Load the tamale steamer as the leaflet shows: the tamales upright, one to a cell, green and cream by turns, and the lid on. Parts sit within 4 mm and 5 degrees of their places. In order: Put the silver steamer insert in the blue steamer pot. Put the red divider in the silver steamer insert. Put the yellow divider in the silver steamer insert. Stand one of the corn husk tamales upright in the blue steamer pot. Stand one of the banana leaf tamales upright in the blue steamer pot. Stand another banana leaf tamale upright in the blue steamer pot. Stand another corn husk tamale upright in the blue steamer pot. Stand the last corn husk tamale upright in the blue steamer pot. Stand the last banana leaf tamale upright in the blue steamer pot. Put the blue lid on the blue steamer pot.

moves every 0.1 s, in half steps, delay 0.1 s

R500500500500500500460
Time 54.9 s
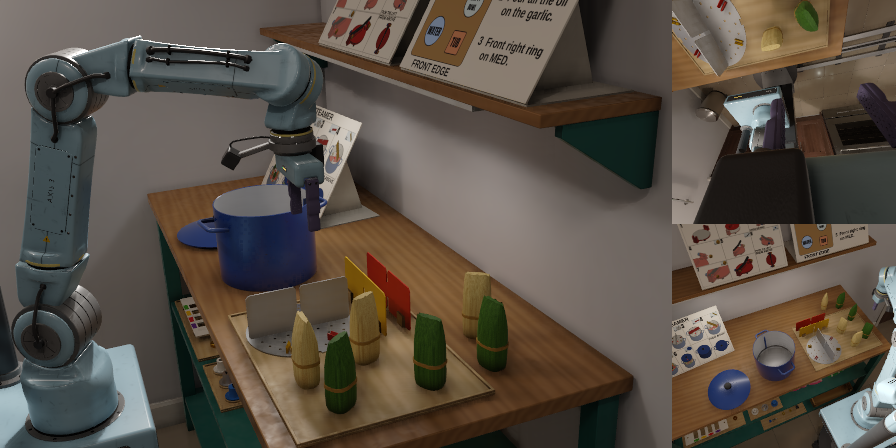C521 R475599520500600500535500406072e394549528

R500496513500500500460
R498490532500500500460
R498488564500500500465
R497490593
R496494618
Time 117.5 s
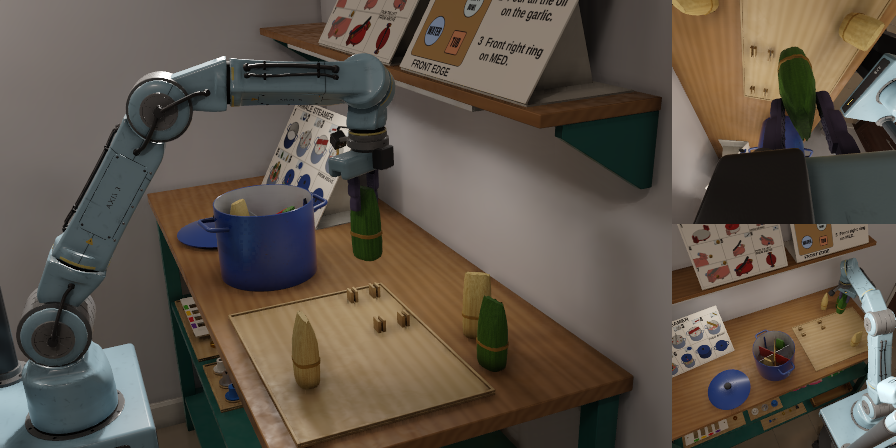C521 R502608558501600500429500429032e422560543

R421494602500510500500
R422496599501510502500
R423498601501510502500
R421500602500510500500
R422498599500510500500
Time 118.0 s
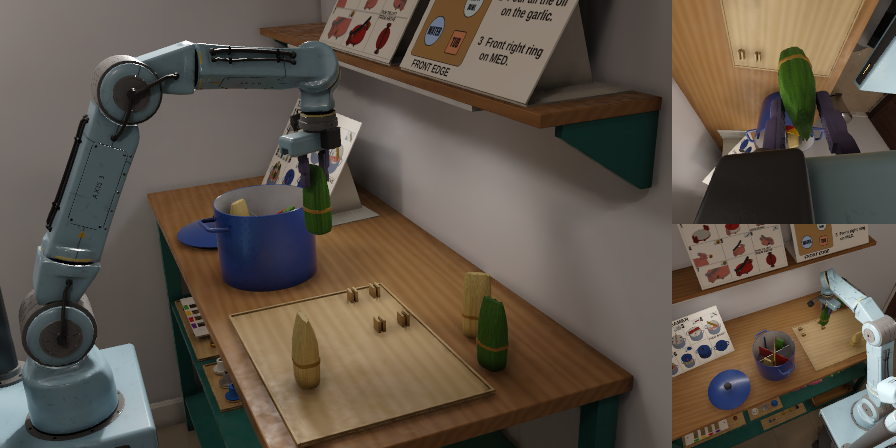C521 R478606588500600500422500437032e406554550

R423498601500510500500
R423500601501510502500
R421500602501510502500
R424500598500508500500
R424500598500508500500
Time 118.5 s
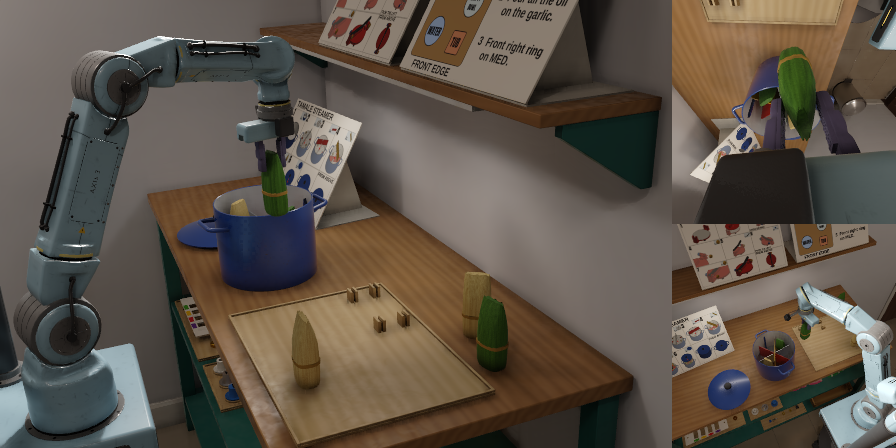C521 R459606613500600500417500445032e400553557

R424500598500506500500
R427500595500504500500
R439504580500504500500
R455506558
R473510536
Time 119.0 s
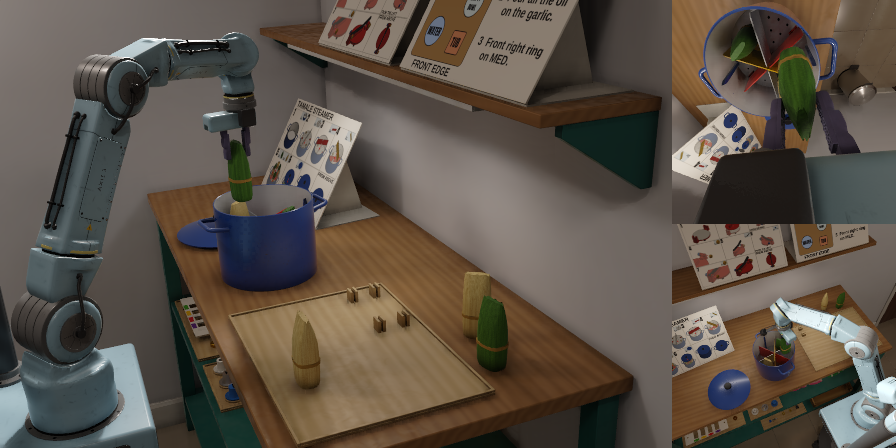C521 R439607638501600499414500450032e398557568

R487510515
R496508504
R500504500
hold
hold
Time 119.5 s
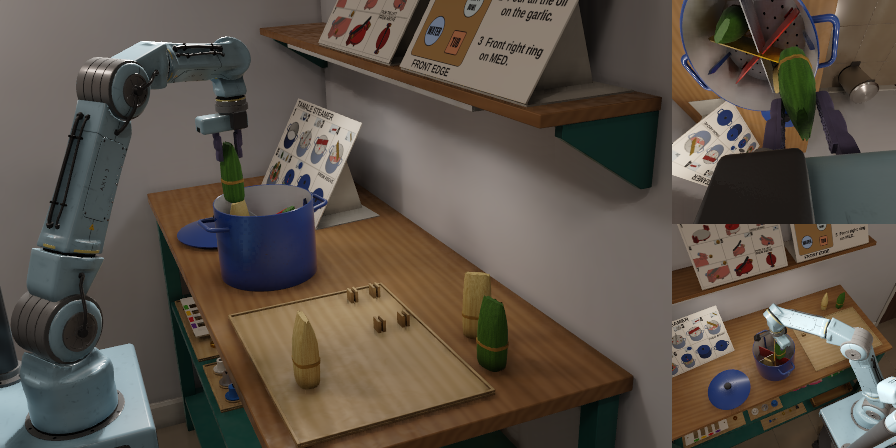C521 R435609643500600500414500450032e397558571

hold
R498518501
R496538502
R496556502
R499564498
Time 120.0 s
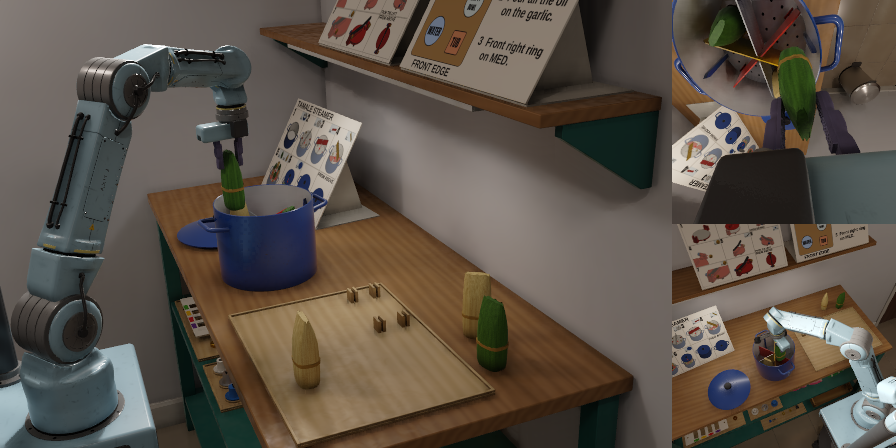C521 R435617644501600499414500450032e397558572

R499570498
R499572498
R499572498
R499572498
R500564500
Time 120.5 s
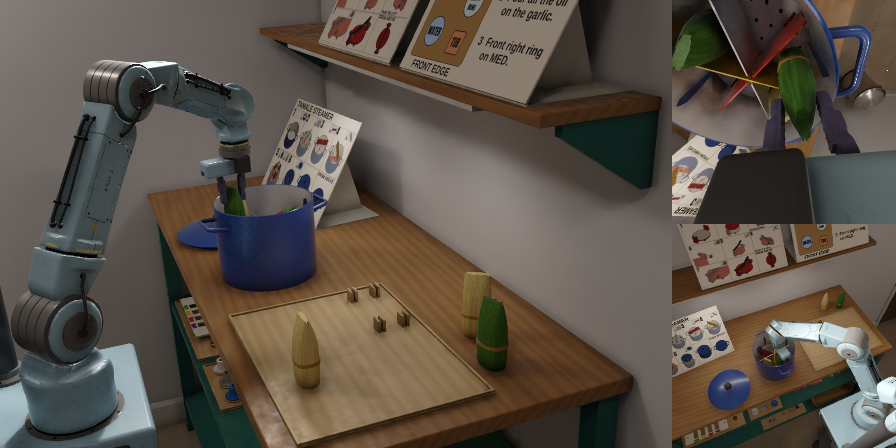C521 R435635643501600499414500450032e399559574

R498556501
R500540500
R499522498
R499514498
R500512500
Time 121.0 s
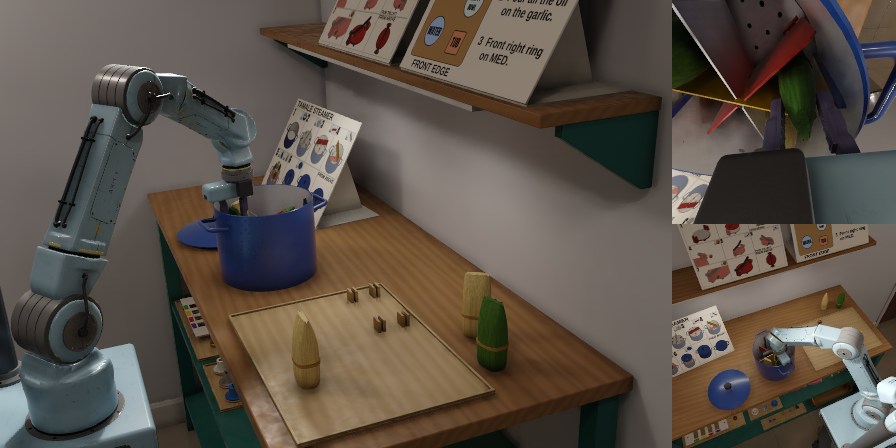C521 R435647643501600500414500449032e401562577

R500506500
hold
hold
R500504500500500500515
R500504500500500500504
hold
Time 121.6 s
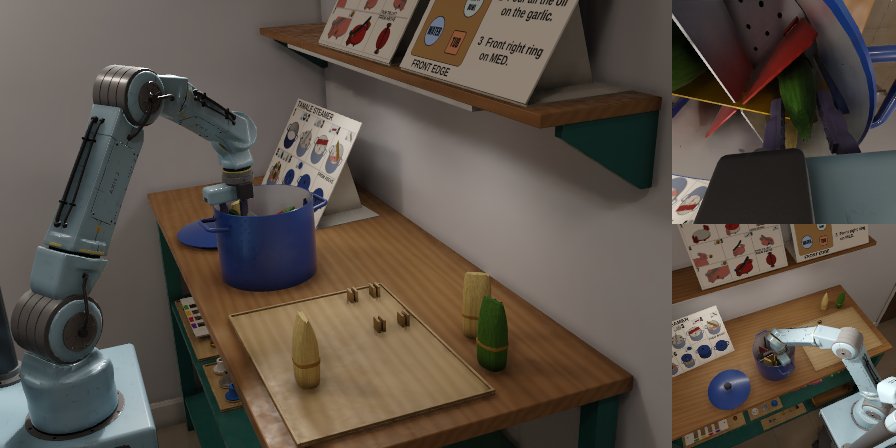C521 R435648644500600500414500449033e401562578

R495502498
R497490499
R500470500
R501448502
R503436501
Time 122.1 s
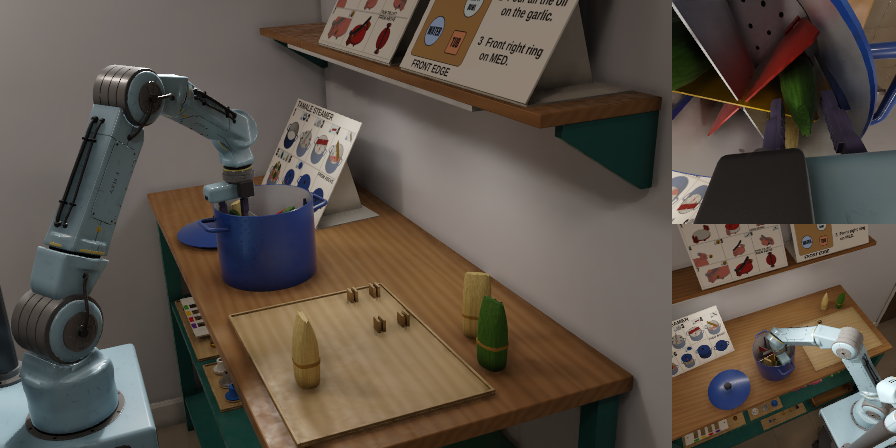C521 R435645644500600500414500450036e401562577

R508442485
R516458456500502500500
R528476426
R535486400500504500500
R541490386500504500500
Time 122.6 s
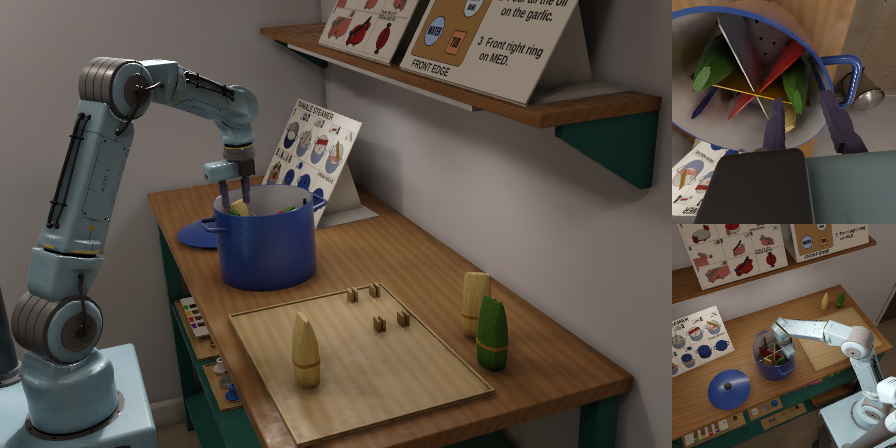C521 R439633635500600500413500450036e398557568

R544492382500504500500
R544494382500506500500
R543496380500506500500
R544498378500506500500
R543500380498508501500
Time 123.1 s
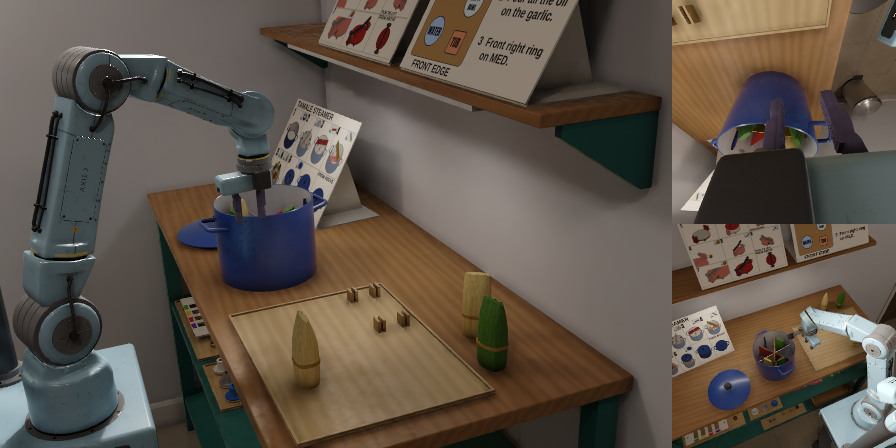C521 R451631603501600500411501454036e394550551

R544500382498508501500
R544500382500506500500
R544500382500506500500
R543500380500506500500
R543502380500506500500
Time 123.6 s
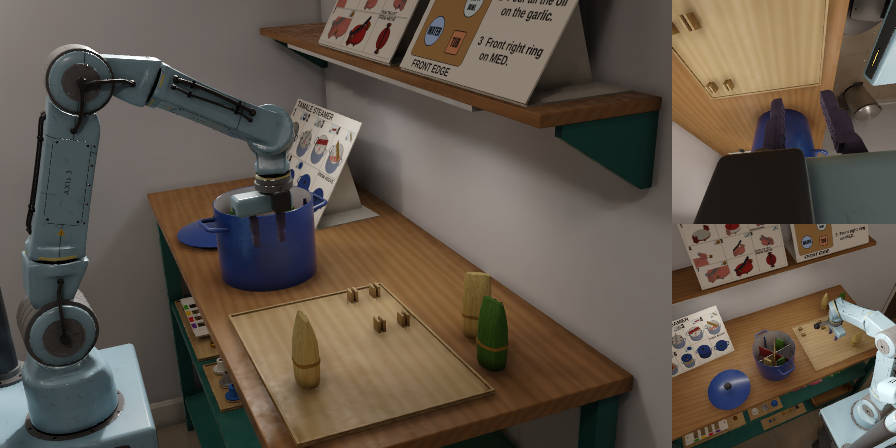C521 R463631570500600500408500460036e393549542

R545504379500506500500
R544510386
R539516394498502501500
R531524413497502499500
R521530443
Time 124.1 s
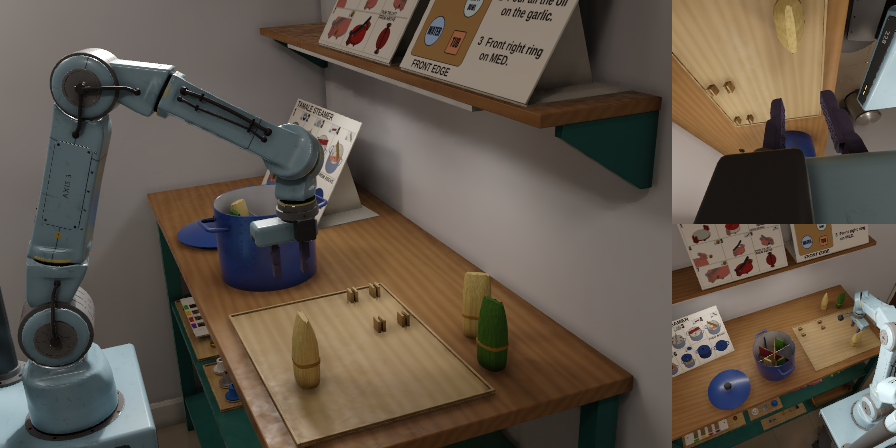C521 R475633538499600501407500463036e400550536

R512528470
R505520488
R501510497
hold
hold
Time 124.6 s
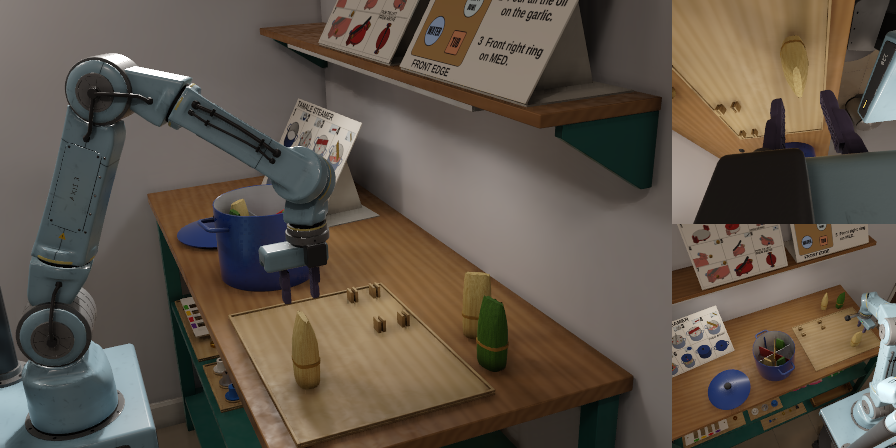C521 R478639529500600500407500464036e405552535

hold
R500522500500500500507e510502493
R500546500
R500562500
R499562503
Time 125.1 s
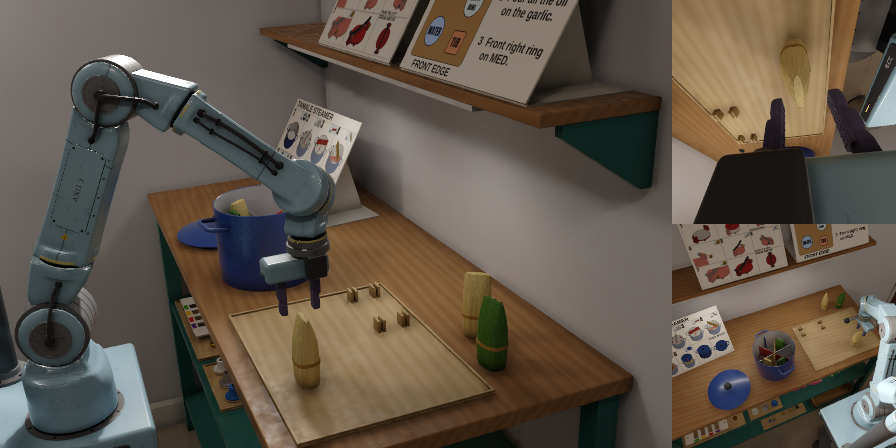C521 R478647529500600500407500464043e409553535

R496552500
R495532498
R496514497
hold
hold
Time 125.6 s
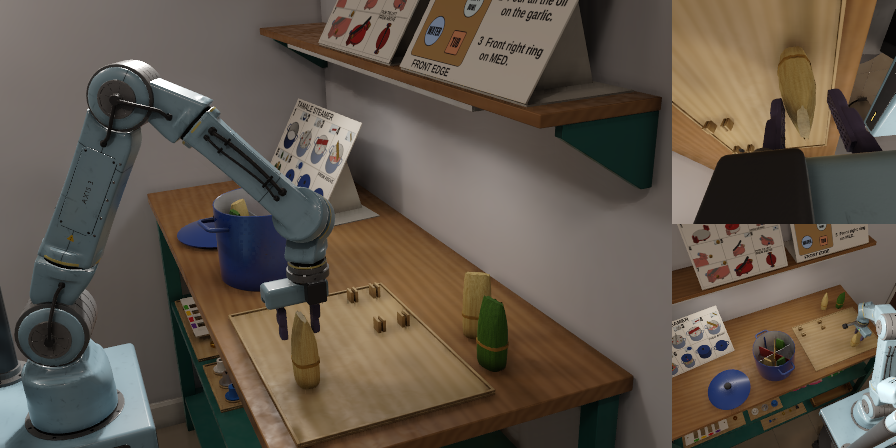C521 R478655529500600500407500464043e413555535

hold
R500500500500500500483
hold
hold
hold
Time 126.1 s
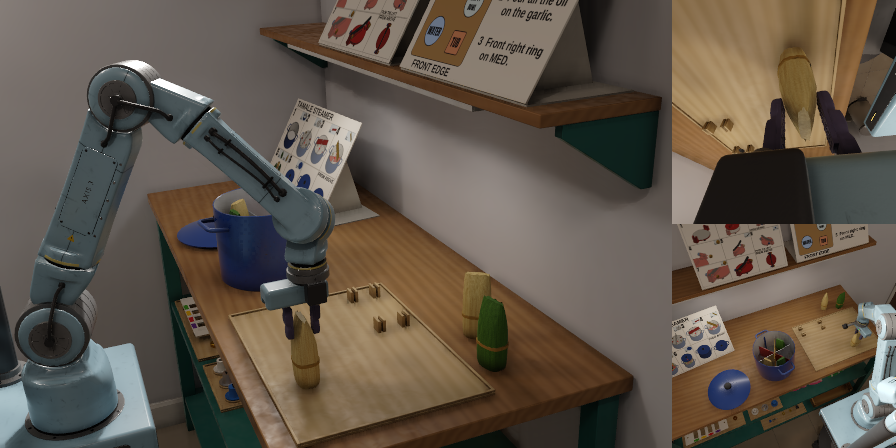C521 R478655529500600500407500464033e413555535

hold
hold
R500496500500500500490
R500480500
R499456503
R497426508
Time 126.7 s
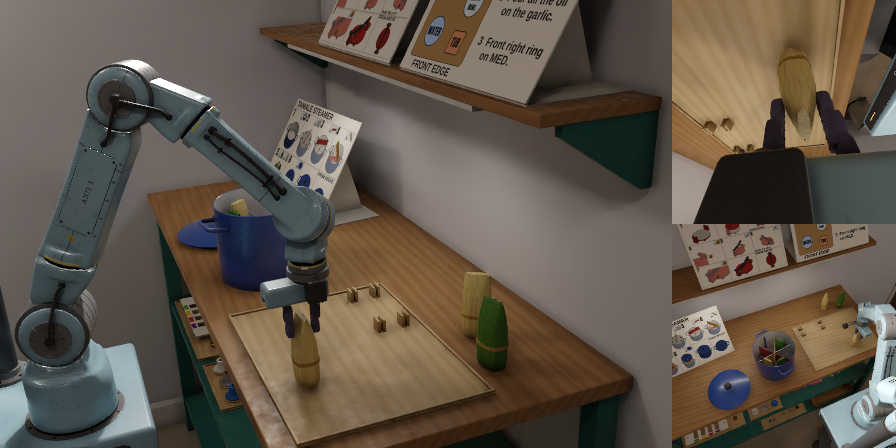C521 R478654529500600500407500464032e412554535

R496400515500498500500
R491390531500494500500
R487390551500488500500
R482398572500478500500
R477412588502468499500
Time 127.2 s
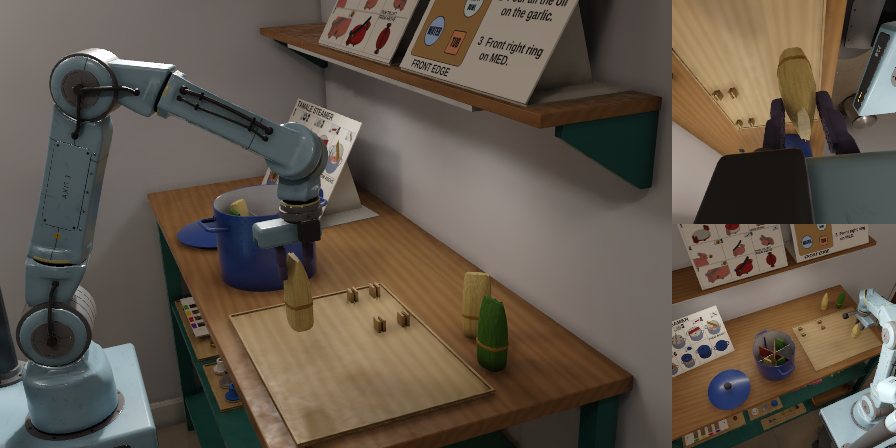C521 R475627536500600500409500460032e398549535

R471428604502462499500
R469444612500458500500
R468458619500454500500
R467468622500452500500
R466480624500452500500
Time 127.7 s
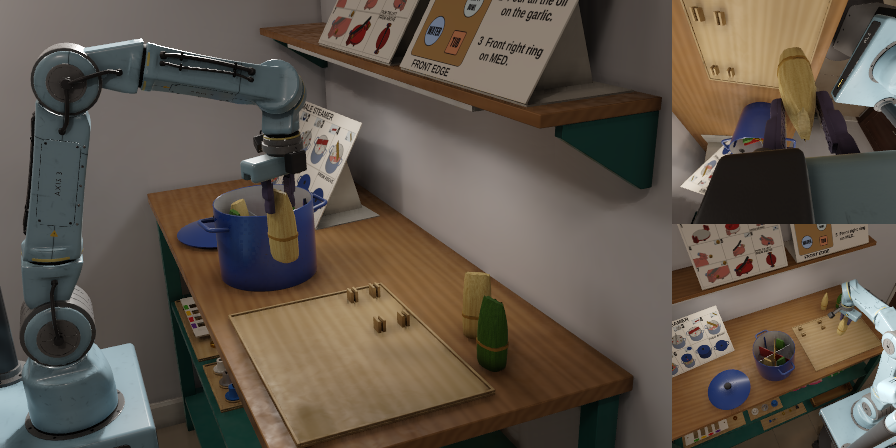C521 R467609564500600500429500430032e390547538

R466488624500450500500
R465494622501452502500
R466496624500452500500
R466500624500456500500
R463500623502458499500
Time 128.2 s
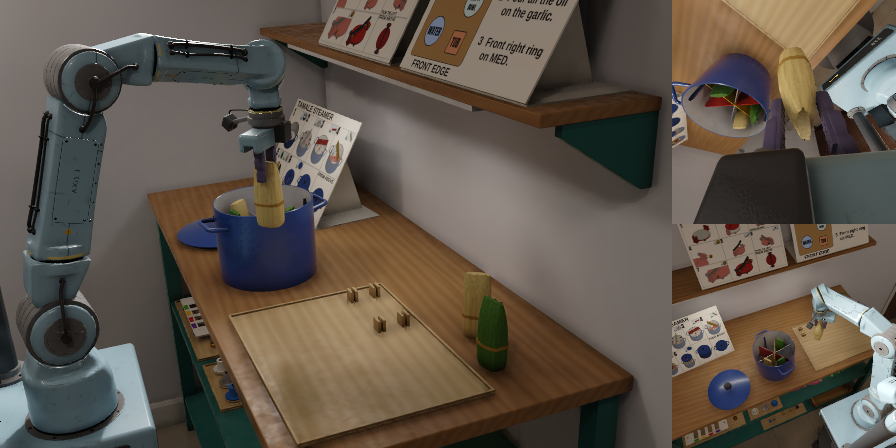C521 R457606598500600500467500405032e394549547

R464500621502464499500
R467500617500468500500
R472504601500478500500
R479508575500488500500
R487508545
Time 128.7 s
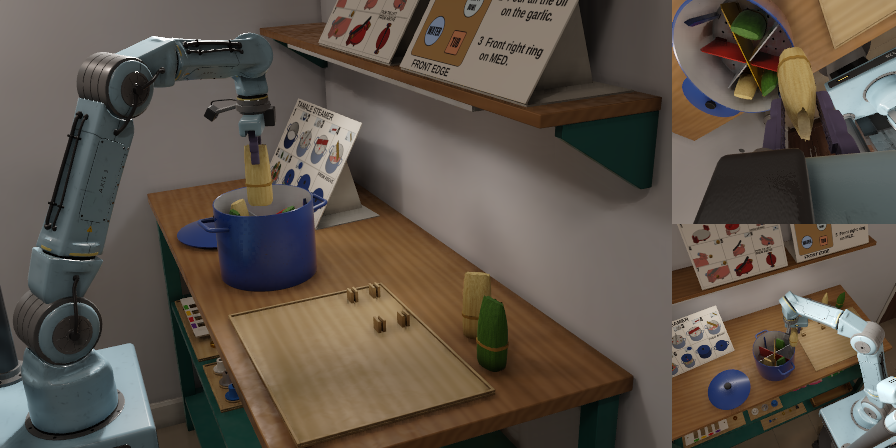C521 R448607630500600500499500400032e402555562

R494510523
R498508505
R498506501
hold
hold
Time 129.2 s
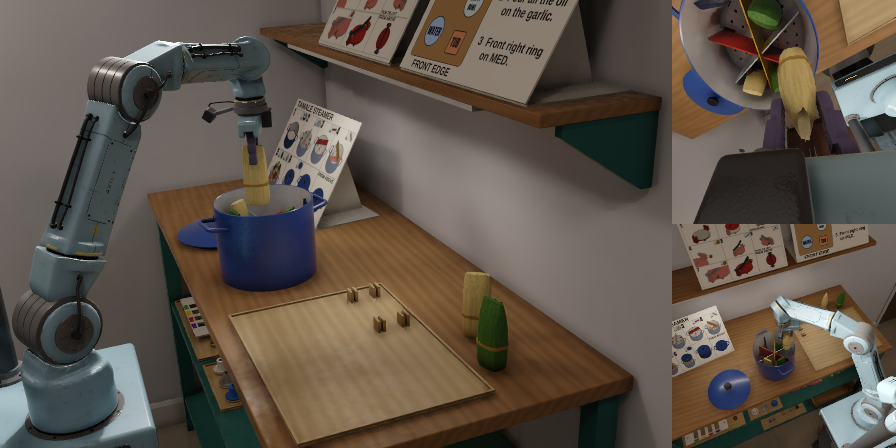C521 R446609637500600500501500400032e403558567

R503516501
R504536500
R502556499
R500566500
R500572500
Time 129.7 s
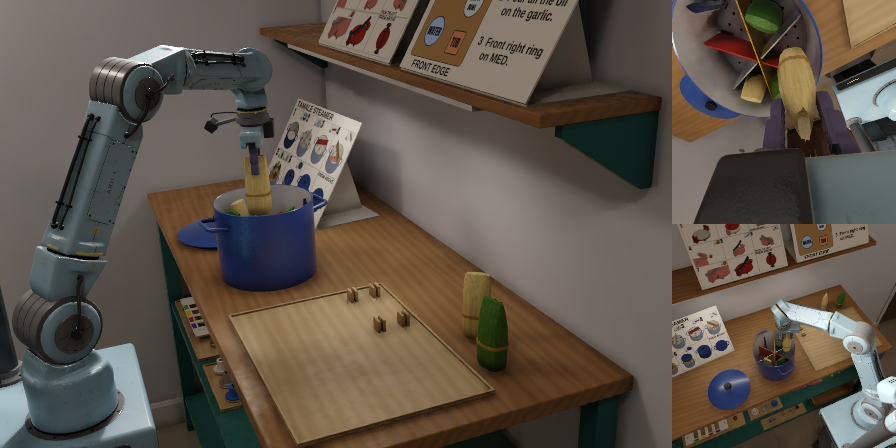C521 R447616637500600500501500400032e404558567

R499574498500502500500
R499572498
R500570500
R500566500
R497558499
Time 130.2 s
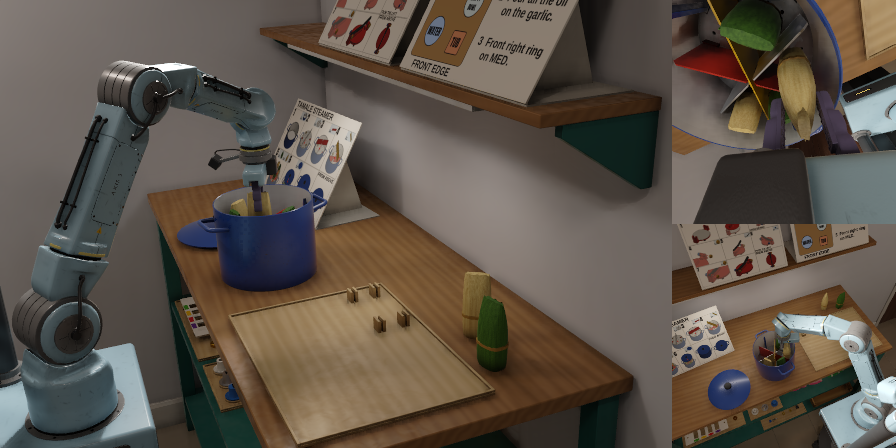C521 R447637637500600500500500400032e407560570

R497540499
R499524498
R500514500
R500512500
hold
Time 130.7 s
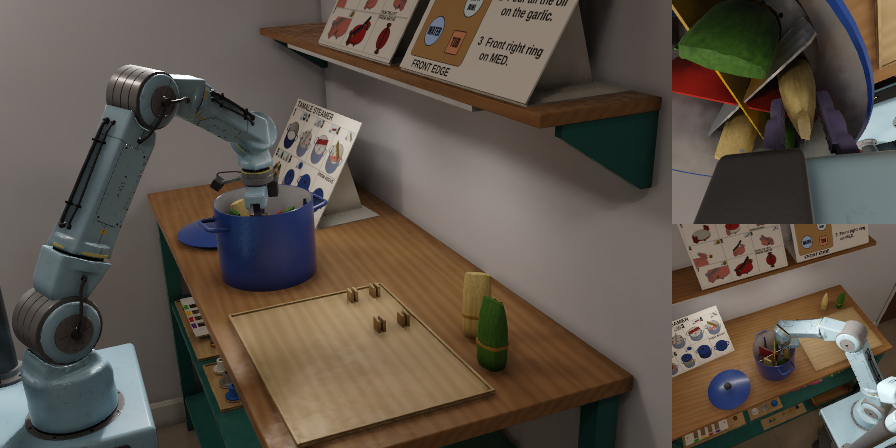C521 R446647637500600500500500400032e409563573

hold
R500500500
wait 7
R500500500500500500514
R500500500500500500504
hold
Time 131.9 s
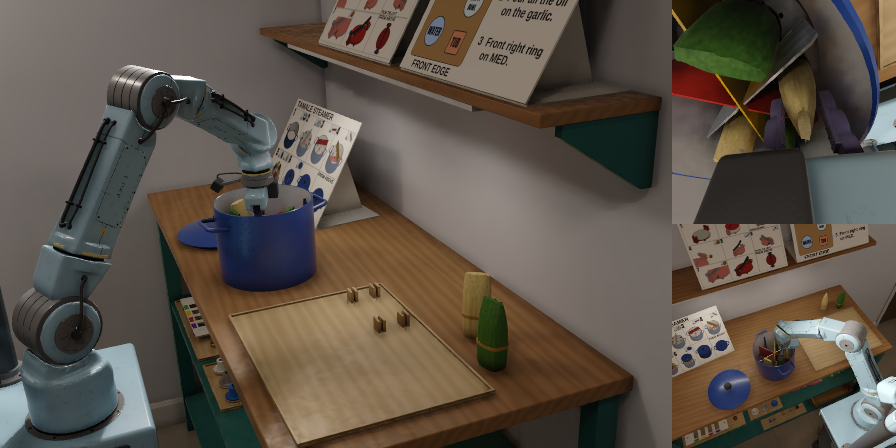C521 R446648637500600500500500400039e409563573

R500488500
R501468502
R502448504
R501434502
R518440487
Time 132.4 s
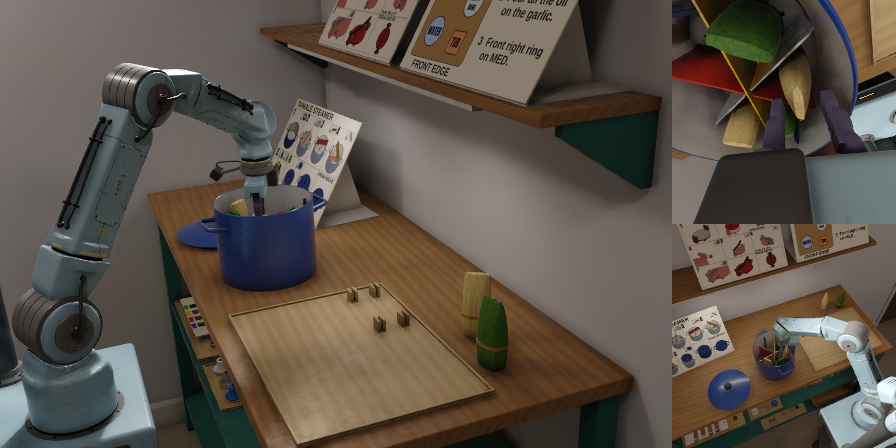C521 R447639637501600500500500400036e408561571

R544456462501502497500
R573474439501506493500
R590482424500508491500
R601488416499510489500
R603494415499512485500
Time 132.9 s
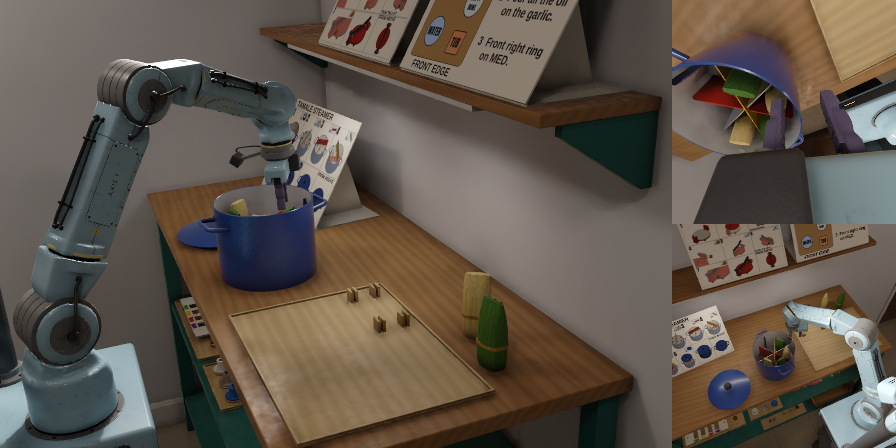C521 R464630623506600500496500400036e408558564

R600496414498514483500
R602496413498514483500
R605498414498514483500
R604500412497516481500
R601500412496516482500
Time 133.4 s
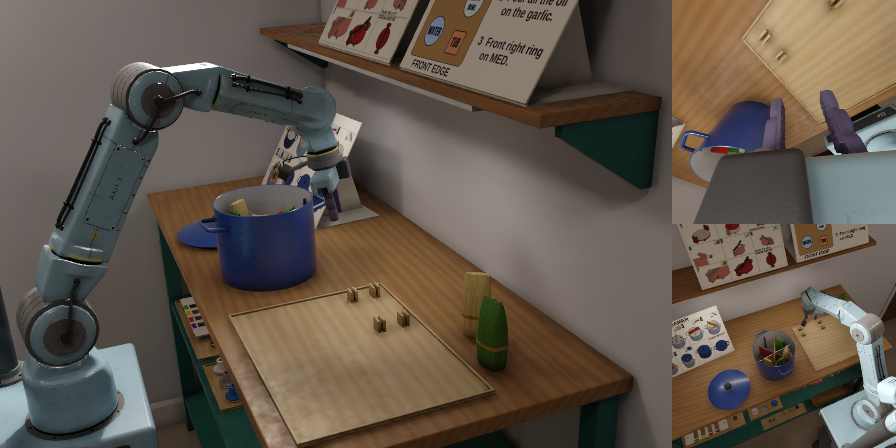C521 R495629597523597496481501402036e416560556

R602500413496514482500
R602502413496514484500
R602502413496514484500
R590504421496512487500
R577508435496508488500
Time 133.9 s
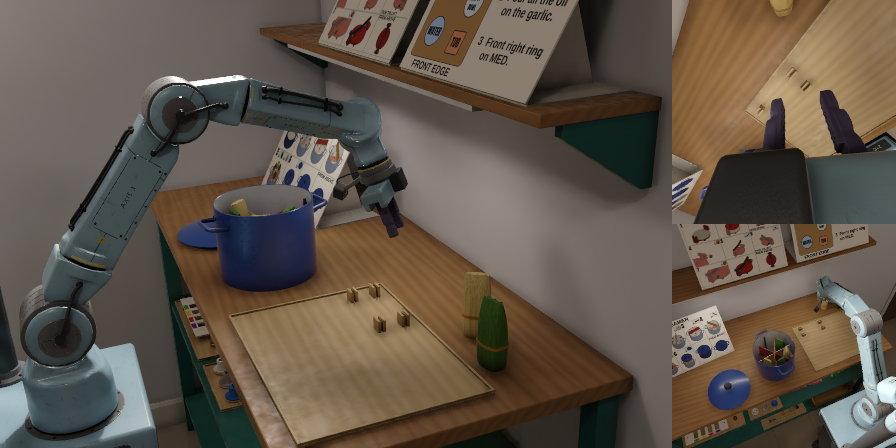C521 R520629575534593490470501405036e426565553

R562514454497506490500
R543522479497504495500
R547522501498504496500
R570520514498504496500
R573522517498502496500
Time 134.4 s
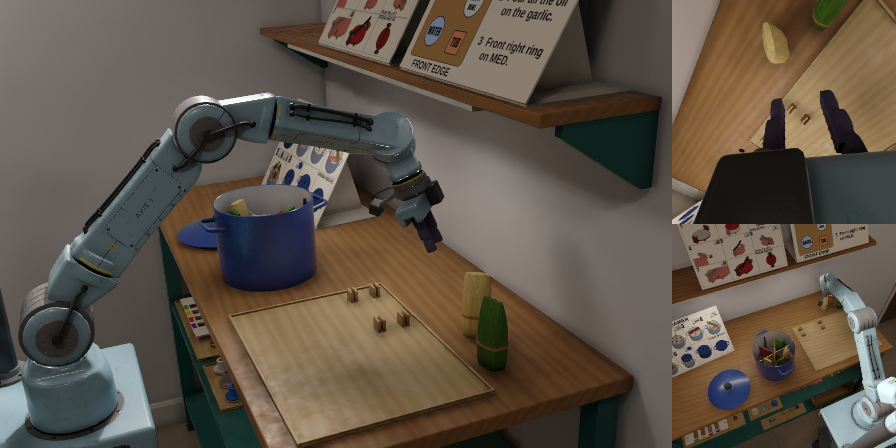C521 R536633568539591486465500406036e437573553

R559526515
R536520509
R516516505
R504508503
hold
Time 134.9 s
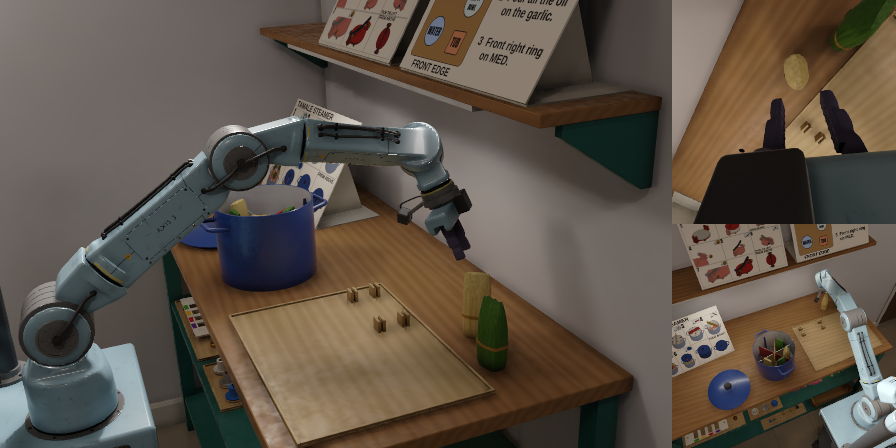C521 R548639571540590485464500407036e449587556

R500500500
hold
R500500500500500500507
R504508498
R511522495500498500500
R518540491500496500500
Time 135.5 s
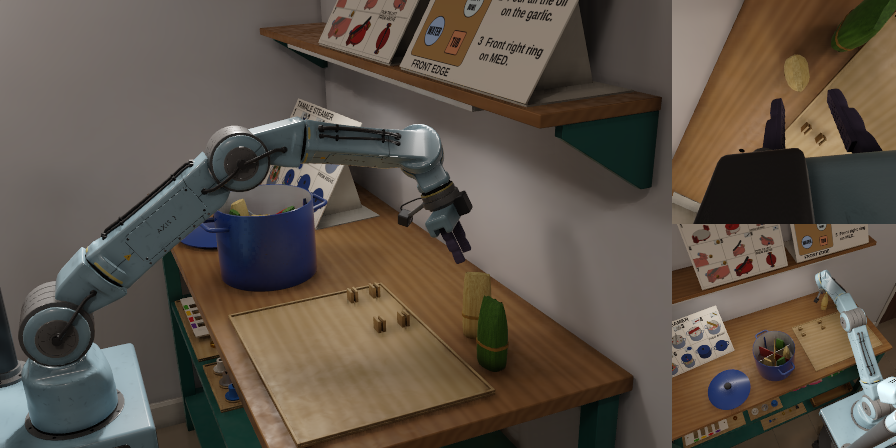C521 R548640570540590485465500406043e449587556

R521550489499496498500
R523554488499496498500
R524550490
R518538491
R510526493
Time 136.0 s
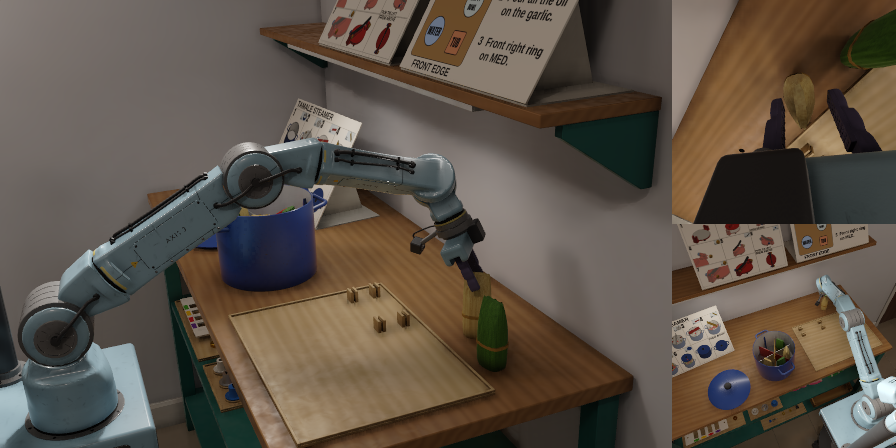C521 R555654568541590486468500405043e455596555

R504512494
hold
hold
hold
hold
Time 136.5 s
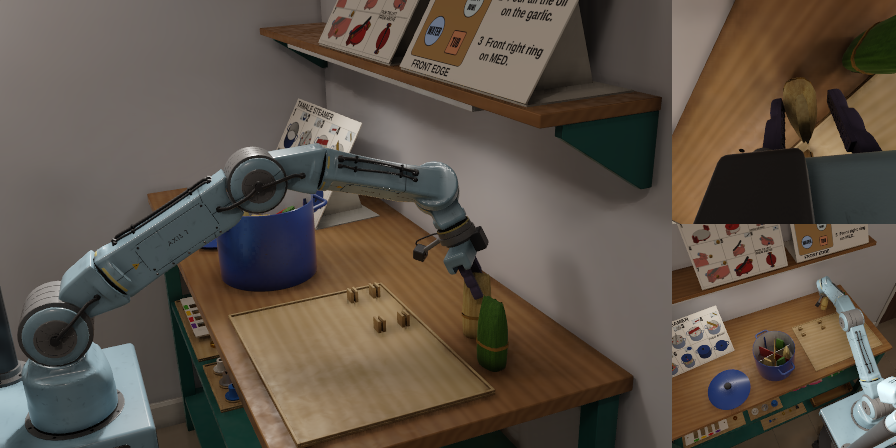C521 R555656567541590486468500405043e456596554

R500502500500500500483
hold
R500500500
hold
hold
hold
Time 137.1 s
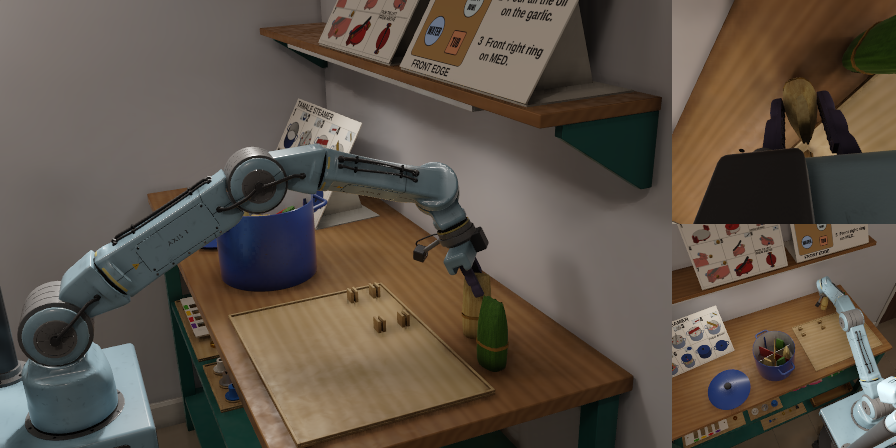C521 R555656567541590486467500405033e456596554

R500494500
R500478500500500500490
R498462501
R487458511500498500500e488478495
R471462528500490500500
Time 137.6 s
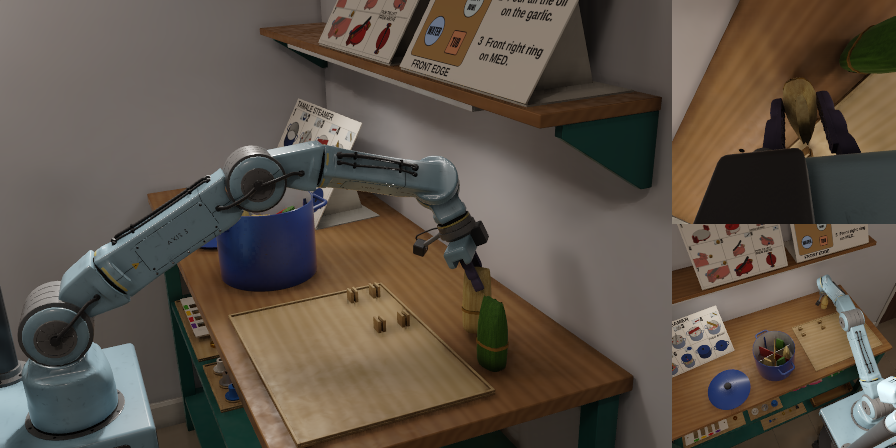C521 R555652567541590486467500405032e455595554

R446470549500478500500
R426480571500464500500
R411486582500452500500
R407492587501442502500
R406494585501436502500
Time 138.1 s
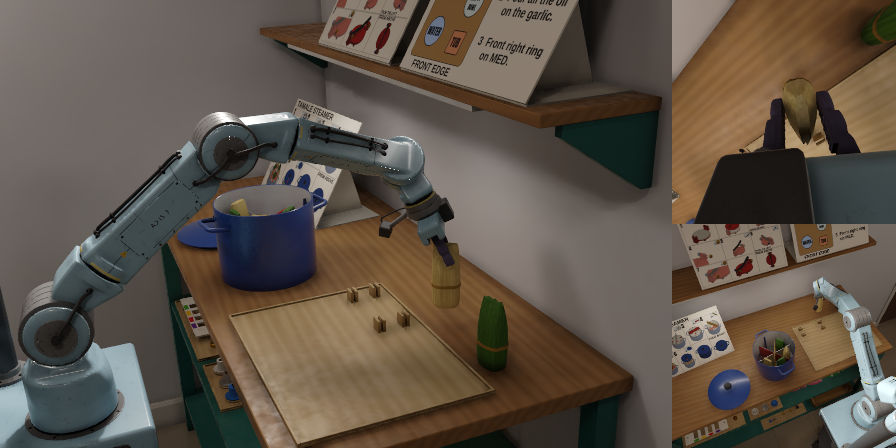C521 R539645582544590497493500400032e443579554

R403496588500430500500
R403496588500430500500
R405498588501430502500
R404498586500432500500
R403498584500436500500
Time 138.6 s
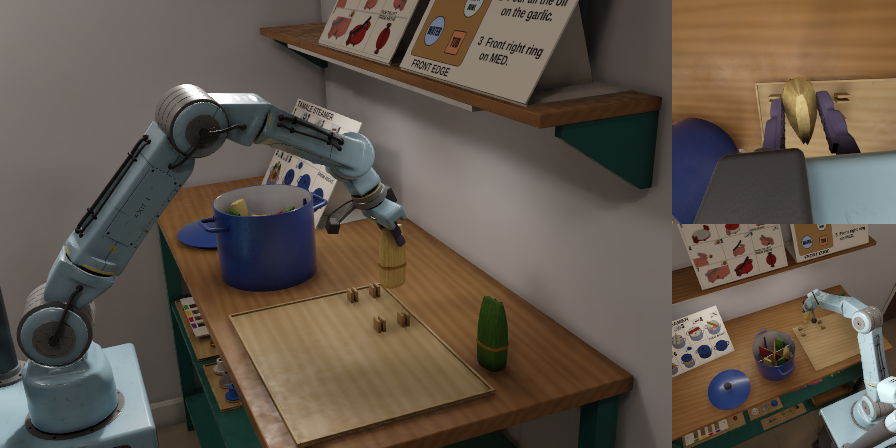C521 R513644606536590524555500416032e433568549

R403504584501442502500
R411514578501452502500
R424530567500468500500
R441538552500482500500
R466538530
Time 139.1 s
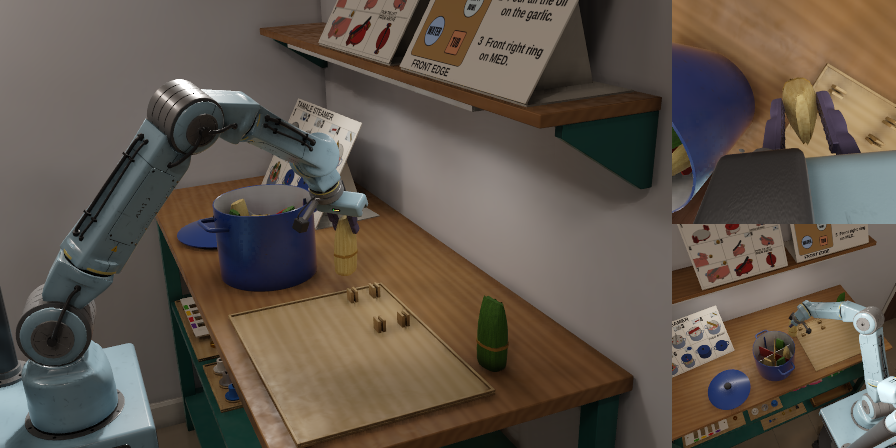C521 R488648627521590538588500452032e431567550

R484532513
R496524504
R498516501
R500508500
hold
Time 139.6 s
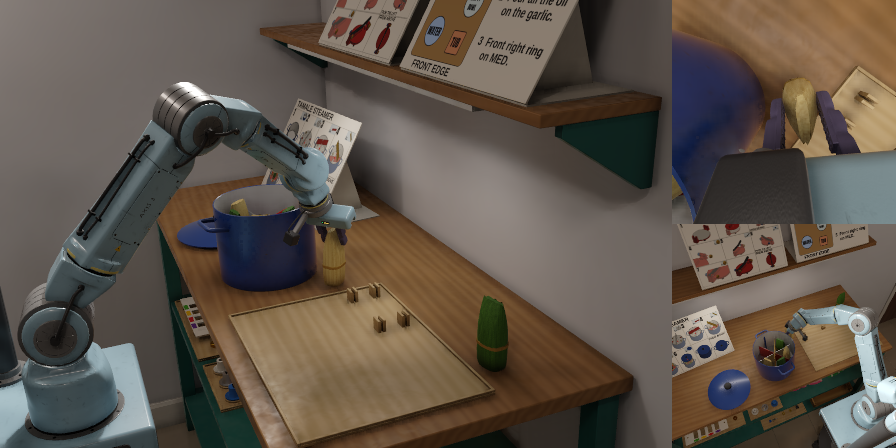C521 R483656632519590538589500455032e432569554

hold
R499500498
R499502498
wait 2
R502504499
R502506499
R502506499500500500500
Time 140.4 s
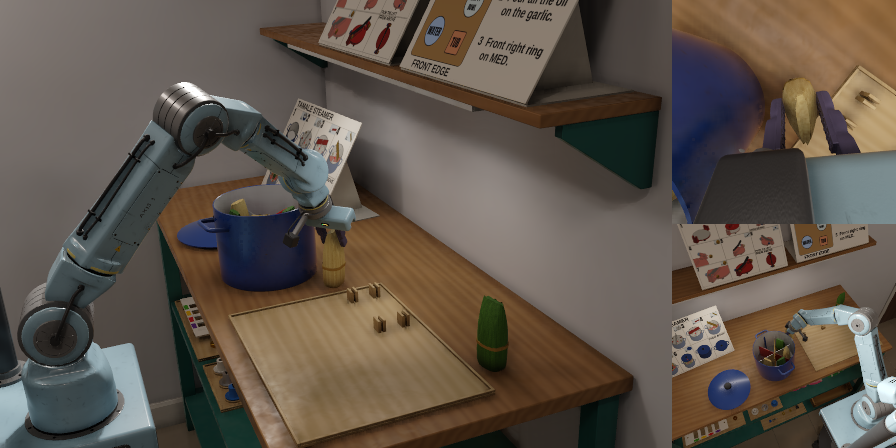C521 R483656631520590539589500454032e432569554

hold
hold
R500500500
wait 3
R500500500500500500515
R500500500500500500510
hold
